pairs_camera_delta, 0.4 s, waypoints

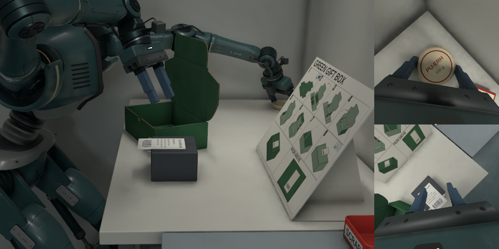R -58 -66 1116, 41 91 1, -52 24 -82, 50. L 357 -76 1809, 39 74 55, 59 26 -76, 92. Base. Camera 487, 2 -95 -30

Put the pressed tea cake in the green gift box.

R: position x=+0 y=+0 z=+0 | L: position x=+2 y=-80 z=-45 rotation rx=-0.2 ry=+8.6 rz=+2.6 grip=-4 | base forward=+0 left=+0 turn_left=+0.0
